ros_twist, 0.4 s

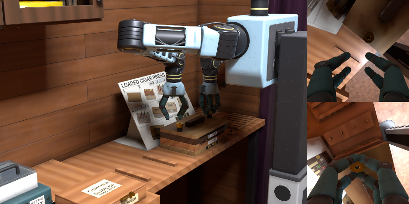R 331 -168 108, 0 0 -100, -92 40 0, 0, tips 21 -4 128, 19 7 130, -19 2 128, -19 -4 130. L 326 124 161, 1 0 -100, -80 -61 0, 30, tips 18 23 131, 19 -23 131, -19 -23 131, -19 23 131. Base. Camera -542 1417 617, 58 -78 -25, -80 -60 -1

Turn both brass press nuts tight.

right_twist: {linear: {x: 0.000, y: 0.001, z: 0.000}, angular: {x: -0.01, y: -0.01, z: -1.92}}
right_gripper: {position: 0.000}
right_thumb: {thumb_x: 0.000, thumb_y: 0.000, thumb_z: 0.000}
right_index: {index_x: 0.000, index_y: 0.000, index_z: 0.000}
right_middle: {middle_x: 0.000, middle_y: 0.000, middle_z: 0.000}
right_ring: {ring_x: 0.000, ring_y: 0.000, ring_z: 0.000}
left_twist: {linear: {x: -0.002, y: 0.123, z: 0.012}, angular: {x: 0.00, y: 0.01, z: 0.63}}
left_gripper: {position: 0.031}
left_thumb: {thumb_x: 0.000, thumb_y: 0.000, thumb_z: 0.000}
left_index: {index_x: 0.000, index_y: 0.000, index_z: 0.000}
left_middle: {middle_x: 0.000, middle_y: 0.000, middle_z: 0.000}
left_ring: {ring_x: 0.000, ring_y: 0.000, ring_z: 0.000}
cmd_vel: {linear: {x: 0.000, y: 0.000}, angular: {z: 0.000}}
